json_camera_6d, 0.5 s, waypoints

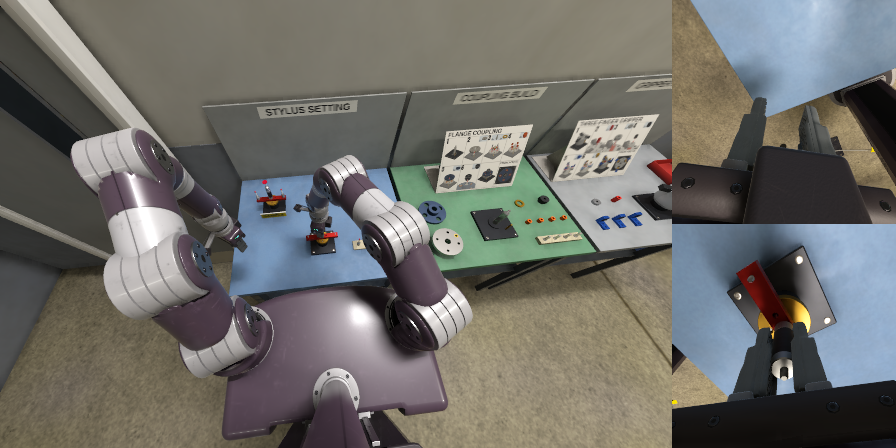R -62 35 934, 0 51 86, 20 -85 50, 19. L -340 73 779, 0 50 87, 88 41 -23, 34. Base. Camera 1791, 0 -50 -86
{"right": {"position": [-0.062, 0.035, 0.934], "rotation": [-0.980, -0.171, 0.099, 0.197, -0.845, 0.496], "gripper": 0.019}, "left": {"position": [-0.340, 0.073, 0.779], "rotation": [0.473, -0.763, 0.440, 0.881, 0.412, -0.233], "gripper": 0.034}, "base": [0.000, 0.000, 0.000]}

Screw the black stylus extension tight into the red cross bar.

{"right": {"position": [-0.061, 0.034, 0.934], "rotation": [-0.708, -0.606, 0.364, 0.707, -0.613, 0.354], "gripper": 0.034}, "left": {"position": [-0.340, 0.073, 0.779], "rotation": [0.473, -0.763, 0.441, 0.881, 0.412, -0.233], "gripper": 0.034}, "base": [0.000, 0.000, 0.000]}
